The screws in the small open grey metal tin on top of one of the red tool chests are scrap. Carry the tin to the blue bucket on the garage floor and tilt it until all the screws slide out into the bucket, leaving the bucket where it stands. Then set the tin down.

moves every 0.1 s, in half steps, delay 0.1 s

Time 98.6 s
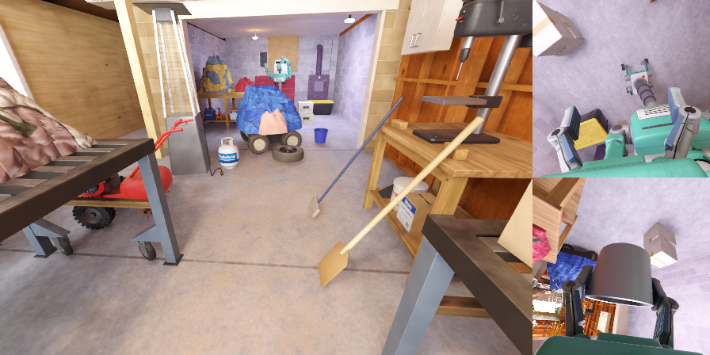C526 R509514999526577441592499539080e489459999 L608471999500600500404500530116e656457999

B526497507
B530496507
B533496508
B536496509
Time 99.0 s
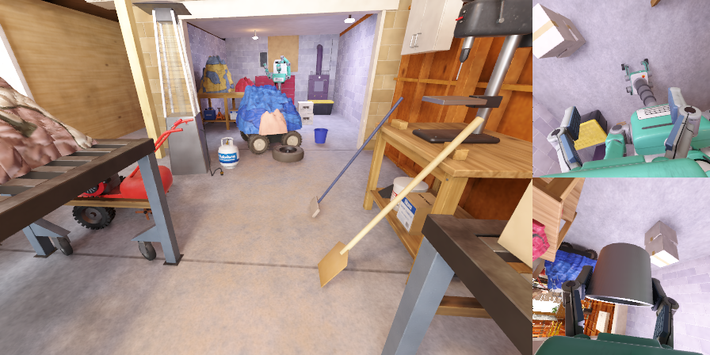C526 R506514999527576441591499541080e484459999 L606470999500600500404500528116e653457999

B539496510
B542495510
B544495511
B547495512
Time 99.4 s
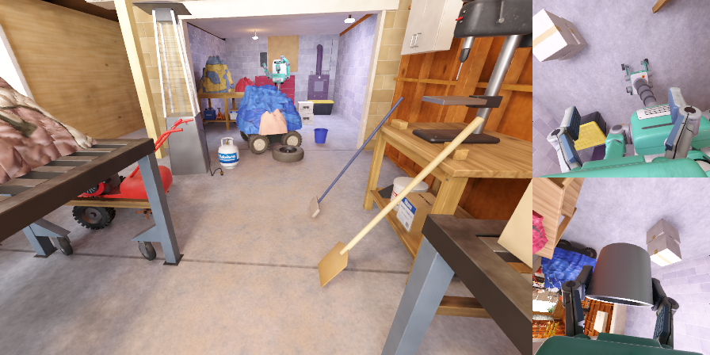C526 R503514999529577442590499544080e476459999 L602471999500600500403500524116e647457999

B549495513
B552494513
B555494514
B557493515
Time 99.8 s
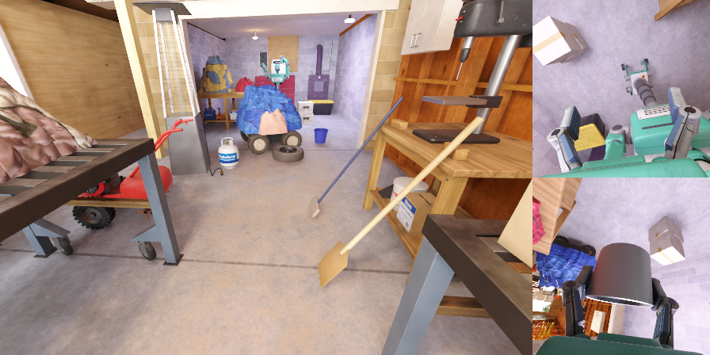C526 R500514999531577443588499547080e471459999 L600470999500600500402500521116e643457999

B559493515
B561493515
B564494516
B565493516
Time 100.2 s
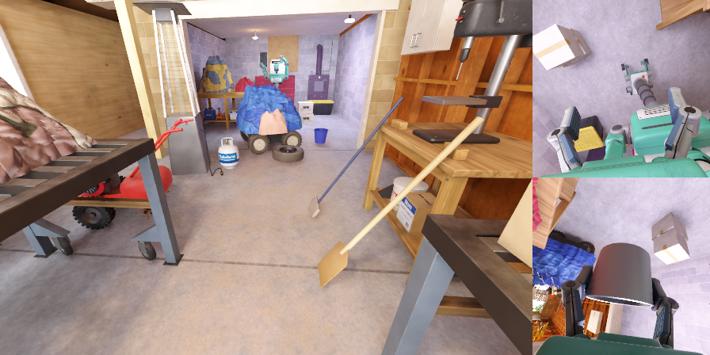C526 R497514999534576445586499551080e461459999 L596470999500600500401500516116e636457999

B566493517
B568493517
B570492518
B571492518
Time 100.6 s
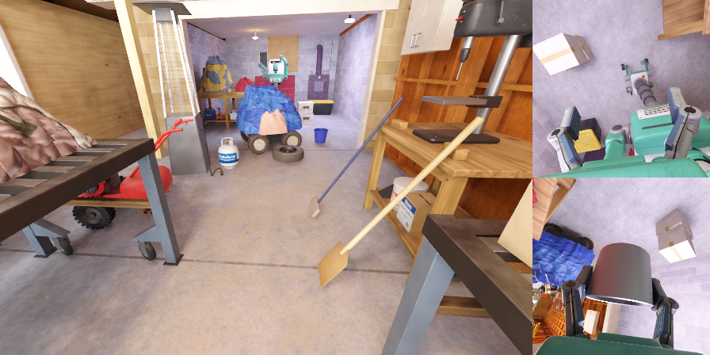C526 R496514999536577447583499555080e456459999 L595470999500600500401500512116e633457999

B572492518
B574492518
B574492519
B575492519
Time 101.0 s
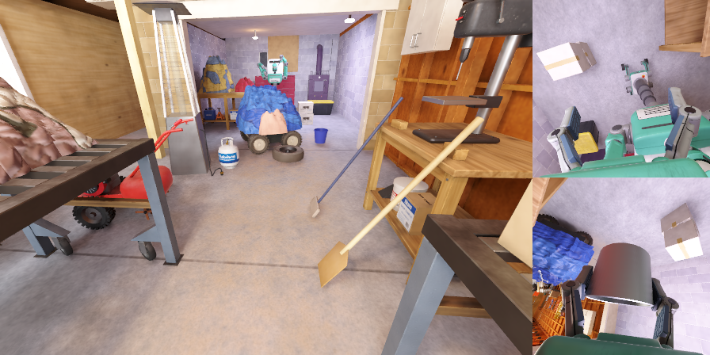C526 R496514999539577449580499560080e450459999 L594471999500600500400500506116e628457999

B576492519
B576492519
B577492520
B576492519
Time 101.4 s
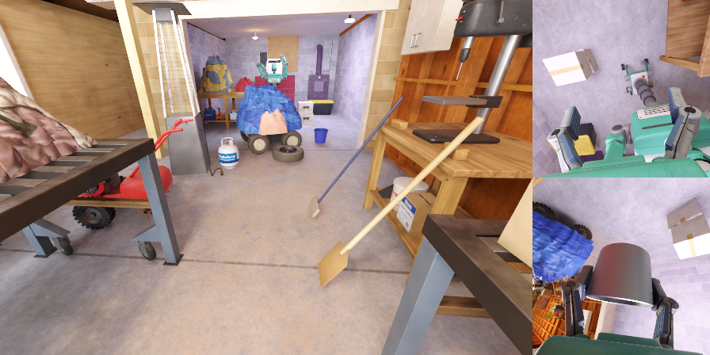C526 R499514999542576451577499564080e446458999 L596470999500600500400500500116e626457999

B576492519
B576492519
B575492519
B575492519
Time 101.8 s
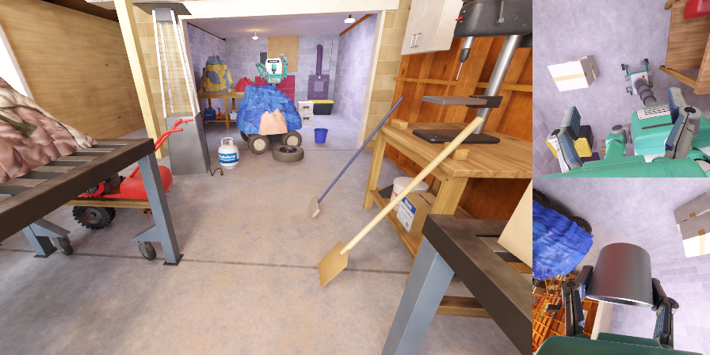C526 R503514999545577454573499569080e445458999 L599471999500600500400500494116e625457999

B575492519
B574492519
B573493519
B572493518
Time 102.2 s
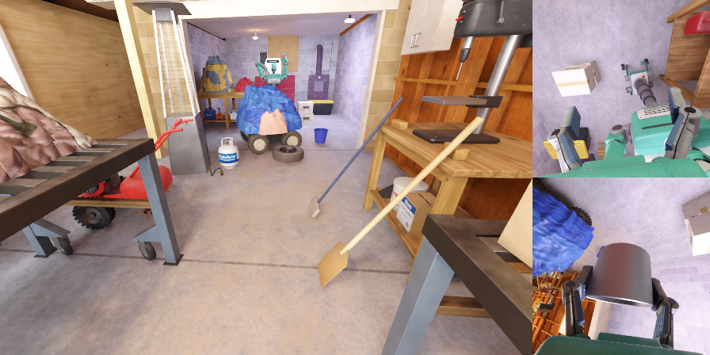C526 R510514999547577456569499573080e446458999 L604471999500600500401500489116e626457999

B571492518
B569492517
B567493517
B566493517
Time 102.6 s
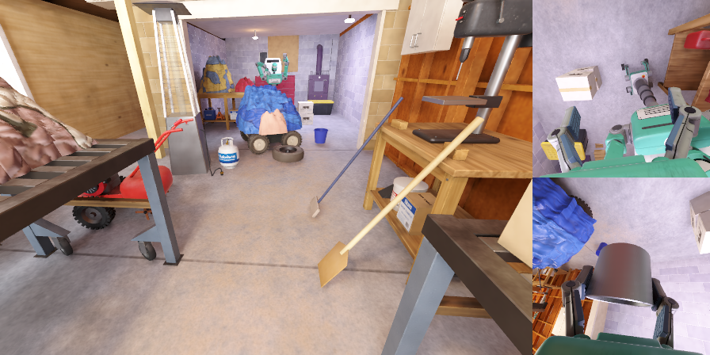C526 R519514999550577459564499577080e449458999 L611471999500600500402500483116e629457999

B564493516
B563493516
B560493515
B559493515
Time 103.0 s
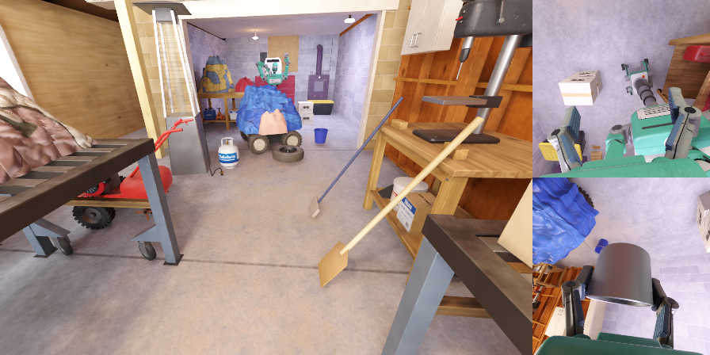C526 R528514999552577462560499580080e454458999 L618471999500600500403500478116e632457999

B556494514
B554494514
B551495513
B548495512
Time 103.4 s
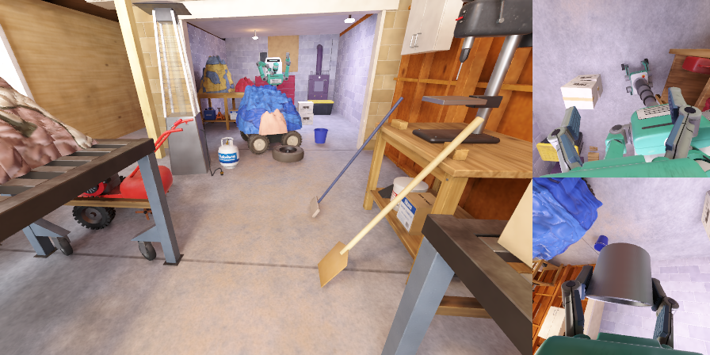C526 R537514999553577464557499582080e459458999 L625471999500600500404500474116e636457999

B546495511
B543495511
B540495510
B537495510
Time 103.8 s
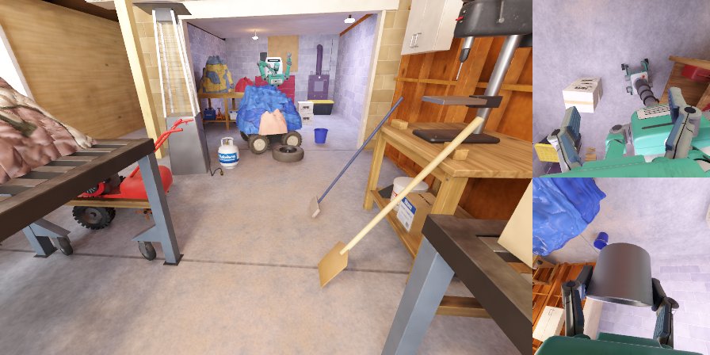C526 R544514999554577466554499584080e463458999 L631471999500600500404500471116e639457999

B535496509
B532497508
B528497507
B525497506
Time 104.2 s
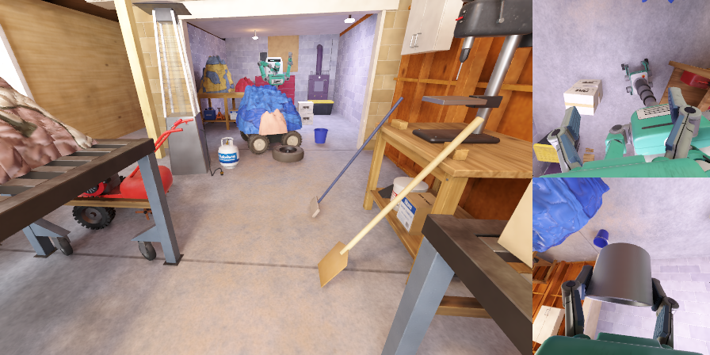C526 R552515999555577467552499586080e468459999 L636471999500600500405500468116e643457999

B522497505
B518498505
B515498504
B512499503
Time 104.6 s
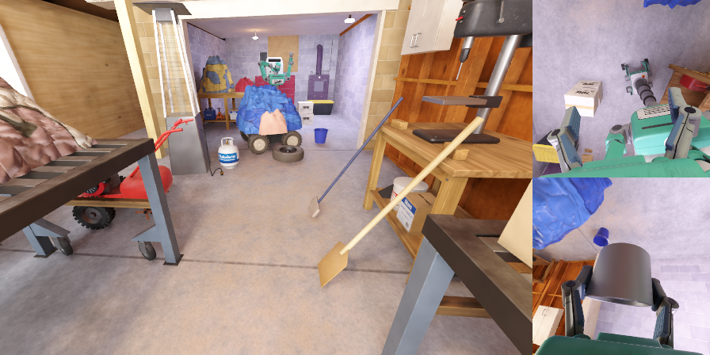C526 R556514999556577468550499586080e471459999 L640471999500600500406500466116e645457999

B508499502
B505499501
hold
hold
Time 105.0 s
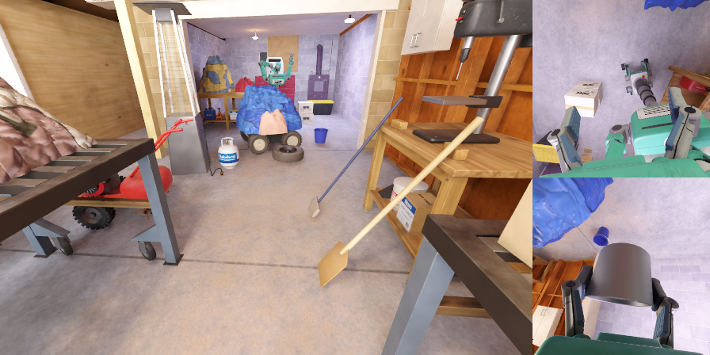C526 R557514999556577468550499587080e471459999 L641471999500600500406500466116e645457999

hold
hold
hold
hold
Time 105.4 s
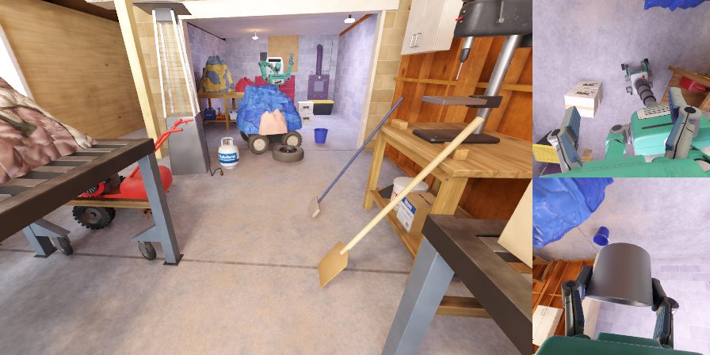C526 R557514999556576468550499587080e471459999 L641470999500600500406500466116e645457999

B502501500
B505503500
B508506499
B512508498
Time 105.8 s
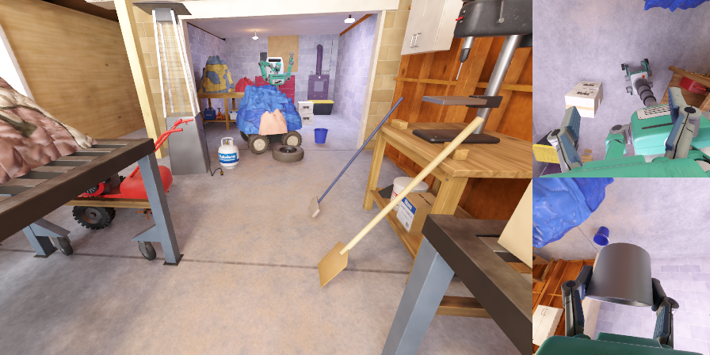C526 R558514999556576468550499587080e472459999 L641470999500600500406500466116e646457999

B515510498
B518512498
B521514498
B524516498
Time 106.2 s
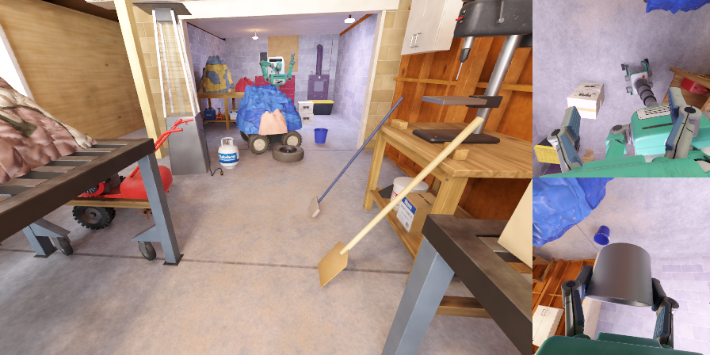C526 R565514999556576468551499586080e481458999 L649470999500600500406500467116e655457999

B527518497
B530520497
B533521496
B536523496
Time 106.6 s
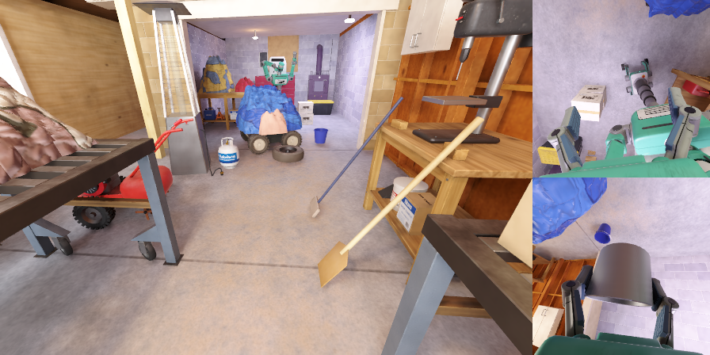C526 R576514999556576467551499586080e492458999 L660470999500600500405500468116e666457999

B539525496
B541527496
B543529495
B546531495
